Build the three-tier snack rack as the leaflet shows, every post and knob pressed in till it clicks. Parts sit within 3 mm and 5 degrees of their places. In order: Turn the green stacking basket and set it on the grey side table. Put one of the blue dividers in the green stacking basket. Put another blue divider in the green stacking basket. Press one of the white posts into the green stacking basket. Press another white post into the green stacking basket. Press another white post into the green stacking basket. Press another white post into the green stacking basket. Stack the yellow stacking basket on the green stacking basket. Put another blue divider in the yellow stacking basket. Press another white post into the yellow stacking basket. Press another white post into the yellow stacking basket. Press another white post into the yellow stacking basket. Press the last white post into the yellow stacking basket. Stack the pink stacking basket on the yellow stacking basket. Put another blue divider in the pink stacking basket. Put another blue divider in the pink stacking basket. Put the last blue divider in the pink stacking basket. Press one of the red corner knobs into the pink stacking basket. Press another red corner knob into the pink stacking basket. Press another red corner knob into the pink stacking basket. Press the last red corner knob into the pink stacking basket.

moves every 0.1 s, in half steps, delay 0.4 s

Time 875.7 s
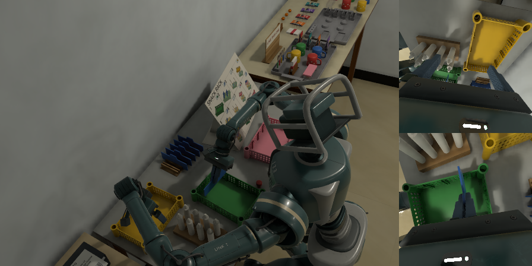C544 R481804482469587461421500561003e550753560 L427777434515596521419500558110e461736361

hold
R500476500
R500462500
R500490500
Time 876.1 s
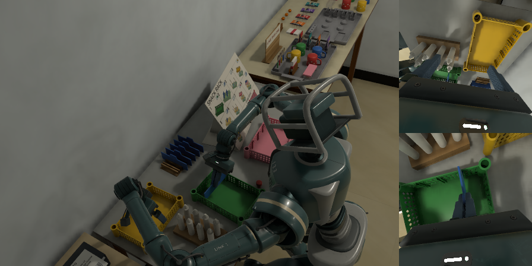C544 R482809482469587461421500561003e550756559 L427777434515596521419500558110e461736361

R500532500
R500550500
R500550500
R499540499
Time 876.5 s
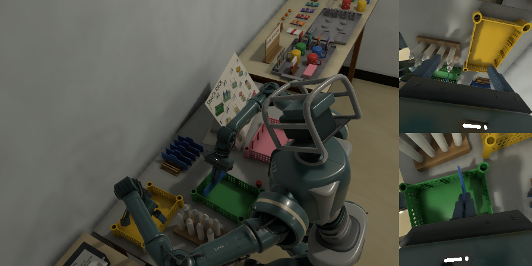C544 R481804482469587461421499561003e550754559 L427777434515596521419500558110e461736361

R500530500
R500516500
hold
hold
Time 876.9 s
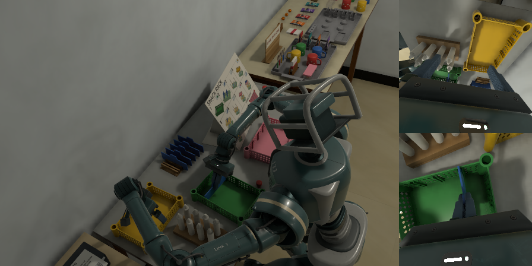C544 R481814482469587461421500561003e550759559 L427777434515596521419500558110e461736361

R500502500500500500517
hold
R500502500
Re499490501
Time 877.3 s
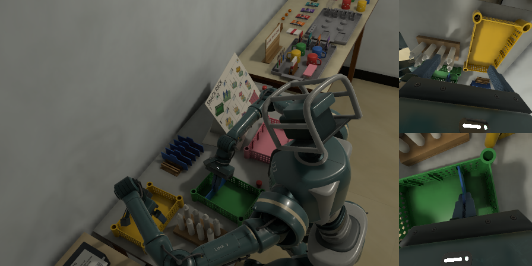C544 R481817482469587461421500561003e550761558 L427777434515596521419500558110e461736361

R500492500
R500460500
R499432501500504500500
R488434513501516499500
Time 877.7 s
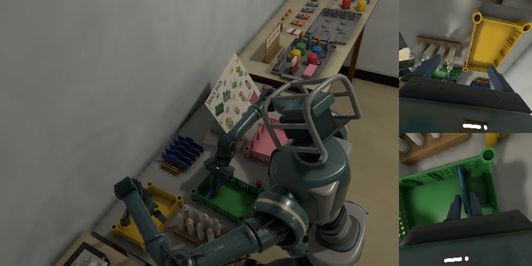C544 R482817482469587461421500561020e550761558 L427777434515596521419500558110e461737361

R474458525504530496500
R462476536504536496500
R456488539504536496500
R457494542504536496500
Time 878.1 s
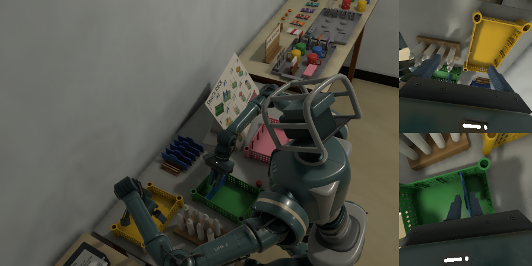C544 R481807483468587462423499563020e550756559 L427777434515596521419500558110e461736361

R457496542504538496500
R458500540503538494500
R458502540503536494500
R457500542503536494500
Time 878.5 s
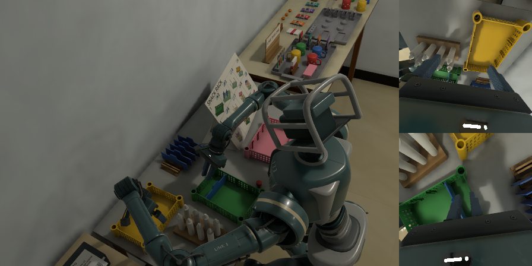C544 R473803490463589474442500581020e548752558 L427777434515596521419500558110e461736361

R458500543503538494500
R459500542503538494500
R459500542501536496500
R458500540500536494500
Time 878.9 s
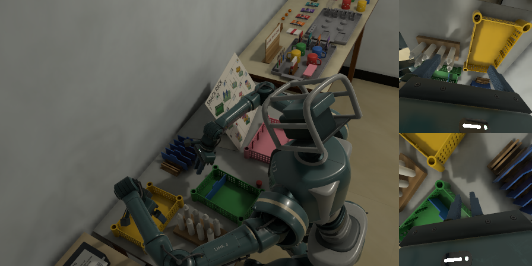C544 R464803500461591486467500594020e544750556 L427777434515596521419500558110e461736361

R458500540500536494500
R461502540501536493500
R461502540500538494500
R459500539500538494500
